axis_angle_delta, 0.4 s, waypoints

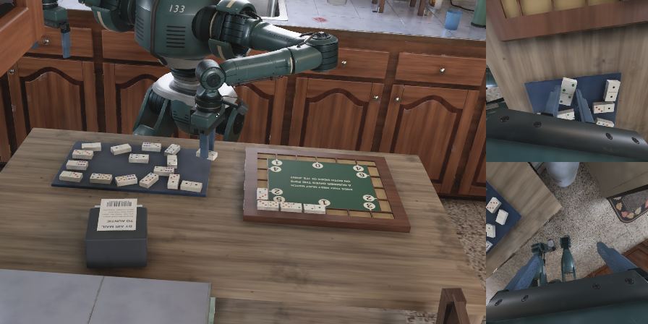R 364 -203 1063, 0 0 -100, 0 -100 0, 110. L 378 332 913, -1 0 -100, 99 13 -1, 24. Base. Camera 1523 1001 1647, -78 -38 -50, -48 88 7

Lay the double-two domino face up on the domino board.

right position: 0.0 0.0 0.0
left position: 0.1 9.9 0.2; rotation: 0.03 0.02 -1.00 42.4; gripper: 1.5
